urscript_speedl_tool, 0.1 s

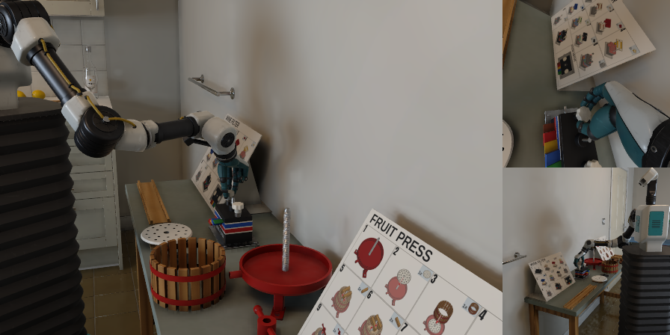R -61 474 1396, 0 100 -1, 32 1 95, 27, tips 15 25 124, 24 67 125, 6 67 125, -10 40 61, -21 39 55. Base. Camera 596, 0 27 96, 100 -1 0

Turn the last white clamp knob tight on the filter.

speedl(in_tool([0.002, -0.001, 0.004, 0.00, 0.02, 1.48]), a=5)
rq_move(224)
set_thumb([0.003, 0.024, -0.005])
set_index([0.000, -0.010, 0.003])
set_middle([-0.005, -0.016, -0.002])
set_ring([0.000, 0.000, 0.000])
set_little([-0.005, -0.001, -0.016])
set_base([0.000, 0.000, 0.00])
